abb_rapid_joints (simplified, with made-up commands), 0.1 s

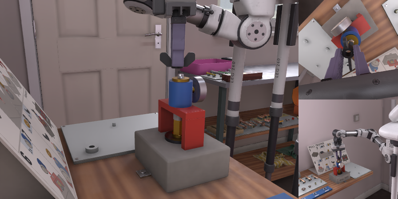R joints 27 105 -76 103 -71 100 -71, 659 212 205, 0 0 -100, 49 87 0, 21. Torso joints 559. Camera 934 616 256, -46 -85 -25, -88 47 0
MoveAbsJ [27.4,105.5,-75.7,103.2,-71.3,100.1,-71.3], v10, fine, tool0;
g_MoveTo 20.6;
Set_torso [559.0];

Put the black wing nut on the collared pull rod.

MoveAbsJ [26.3,105.2,-76.2,103.0,-71.7,99.7,-71.6], v60, fine, tool0;
g_MoveTo 10.7;
